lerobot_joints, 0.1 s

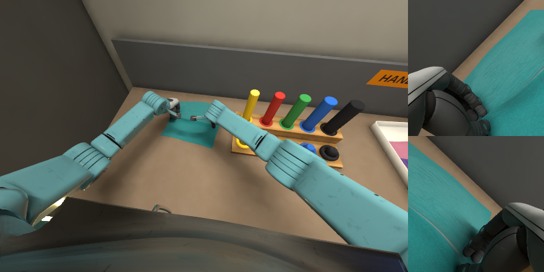R joints 53 -9 -65 43 6 -58 65, 580 28 816, 1 0 -100, 100 -6 1, 11, tips 15 25 124, 21 49 125, 4 52 126. L joints 36 21 -34 70 19 -53 24, 591 223 815, 2 -1 -100, -100 6 -2, 6, tips 16 -37 123, 21 -56 124, 4 -59 125. Torso joints 370. Base. Head 9 57. Camera 116 10 1413, 53 8 -84, 15 -99 0
{"right_j1.pos": 53.4, "right_j2.pos": -9.1, "right_j3.pos": -65.3, "right_j4.pos": 43.1, "right_j5.pos": 6.2, "right_j6.pos": -58.1, "right_j7.pos": 64.5, "right_grip.pos": 11, "right_thumb_x.pos": 15.0, "right_thumb_y.pos": 24.8, "right_thumb_z.pos": 124.5, "right_index_x.pos": 21.1, "right_index_y.pos": 49.5, "right_index_z.pos": 125.3, "right_middle_x.pos": 4.3, "right_middle_y.pos": 51.7, "right_middle_z.pos": 126.1, "left_j1.pos": 36.2, "left_j2.pos": 21.0, "left_j3.pos": -34.2, "left_j4.pos": 70.2, "left_j5.pos": 18.9, "left_j6.pos": -52.6, "left_j7.pos": 23.8, "left_grip.pos": 6, "left_thumb_x.pos": 15.8, "left_thumb_y.pos": -36.5, "left_thumb_z.pos": 122.6, "left_index_x.pos": 21.2, "left_index_y.pos": -55.6, "left_index_z.pos": 123.6, "left_middle_x.pos": 4.0, "left_middle_y.pos": -59.1, "left_middle_z.pos": 124.5, "t1.pos": 370.3, "forward.pos": 0.0, "left.pos": 0.0, "turn_left.pos": 0.0, "pan.pos": 8.5, "tilt.pos": 57.3}

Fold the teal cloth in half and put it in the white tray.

{"right_j1.pos": 53.3, "right_j2.pos": -9.2, "right_j3.pos": -65.3, "right_j4.pos": 42.7, "right_j5.pos": 6.1, "right_j6.pos": -57.8, "right_j7.pos": 64.6, "right_grip.pos": 3, "right_thumb_x.pos": 15.0, "right_thumb_y.pos": 31.3, "right_thumb_z.pos": 123.9, "right_index_x.pos": 21.1, "right_index_y.pos": 47.0, "right_index_z.pos": 124.8, "right_middle_x.pos": 4.4, "right_middle_y.pos": 48.5, "right_middle_z.pos": 125.5, "left_j1.pos": 36.3, "left_j2.pos": 20.9, "left_j3.pos": -34.3, "left_j4.pos": 69.8, "left_j5.pos": 18.9, "left_j6.pos": -52.3, "left_j7.pos": 23.7, "left_grip.pos": 0, "left_thumb_x.pos": 15.8, "left_thumb_y.pos": -39.4, "left_thumb_z.pos": 122.4, "left_index_x.pos": 20.7, "left_index_y.pos": -54.0, "left_index_z.pos": 123.3, "left_middle_x.pos": 4.0, "left_middle_y.pos": -57.8, "left_middle_z.pos": 124.3, "t1.pos": 370.1, "forward.pos": 0.0, "left.pos": -0.1, "turn_left.pos": 0.0, "pan.pos": 8.4, "tilt.pos": 57.4}
